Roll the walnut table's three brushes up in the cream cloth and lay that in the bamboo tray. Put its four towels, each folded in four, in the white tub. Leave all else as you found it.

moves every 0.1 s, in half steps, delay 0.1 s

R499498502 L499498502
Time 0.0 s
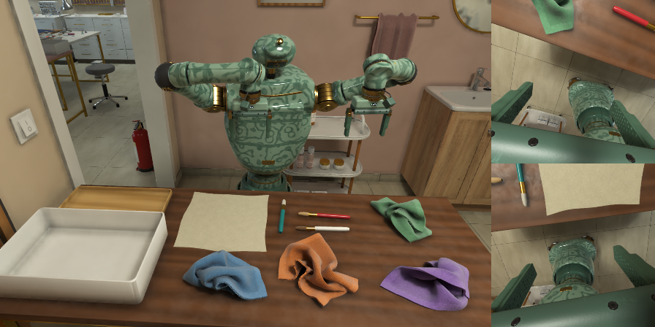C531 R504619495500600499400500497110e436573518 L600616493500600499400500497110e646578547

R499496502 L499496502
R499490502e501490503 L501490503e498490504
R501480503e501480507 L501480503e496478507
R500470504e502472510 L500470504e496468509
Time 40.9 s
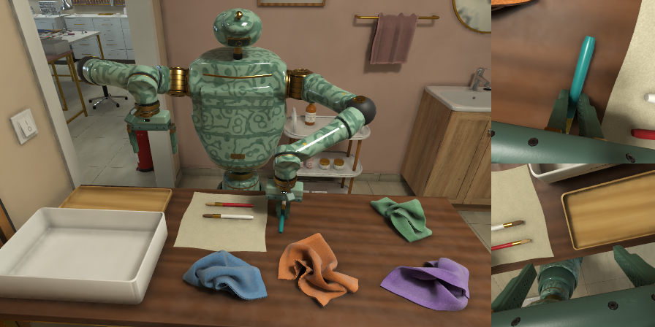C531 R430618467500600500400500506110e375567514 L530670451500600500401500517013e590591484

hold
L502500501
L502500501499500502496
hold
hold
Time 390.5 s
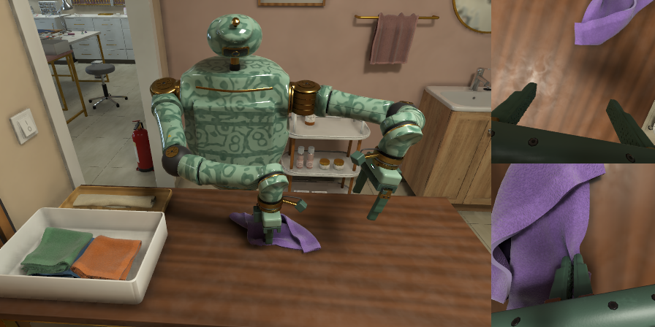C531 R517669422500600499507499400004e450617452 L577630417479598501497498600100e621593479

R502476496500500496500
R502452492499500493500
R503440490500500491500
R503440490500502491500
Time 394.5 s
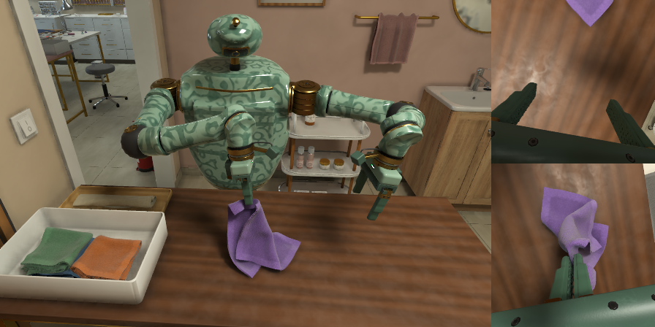C531 R503633423512598482482484403004e427598446 L577630417479598501497498600100e621593479

R504520524503530499500
R504518520503530499500e504502500
R504520520504530497500
R502520519504530497500
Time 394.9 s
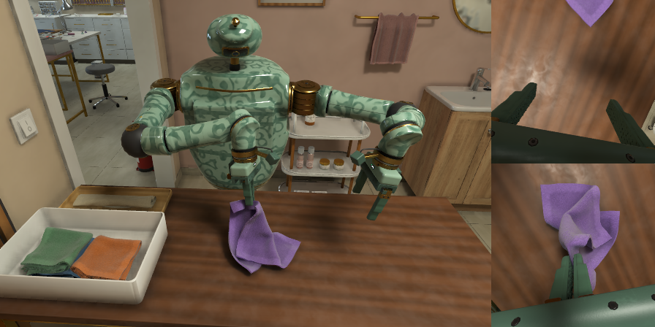C531 R504638428509598481462486409004e428598446 L577630417479598501497498600100e621593479

R502520519504530497500
R502520519503528499500
R502520519503530499500
R502518519504532497500
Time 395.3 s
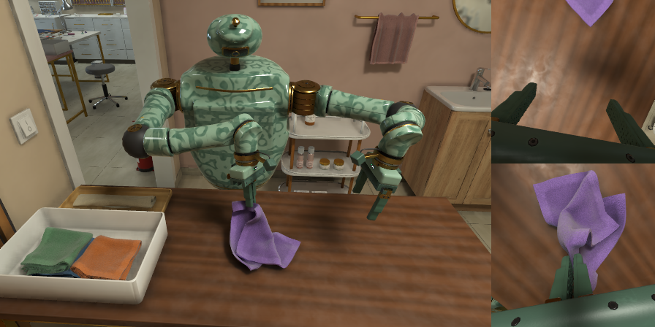C531 R504643432506598482443489419004e428597445 L577630417479598501497498600100e621593479

R503518517502534496500
R501518516502534496500
R502518514502534496500e504504500
R502518514503536495500
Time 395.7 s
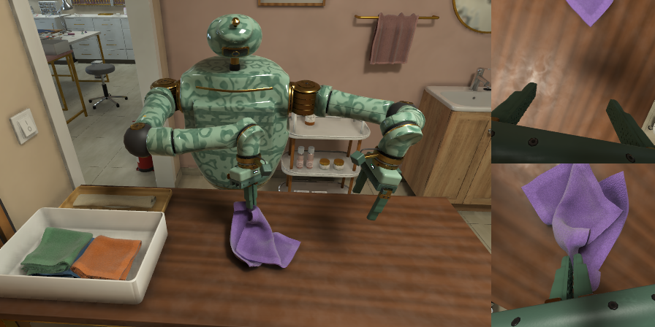C531 R504647435504598482424491435004e430597445 L577630417479598501497498600100e621593479

R502518514503536495500
R501518516502536496500
R501518516502532496500
R500510509501520498500
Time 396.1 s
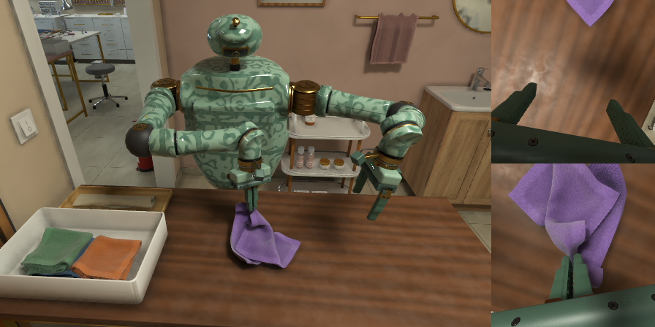C531 R505651438503598482410495457004e431597445 L577630417479598501497498600100e621593479

hold
hold
hold
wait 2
R505506512501514498500
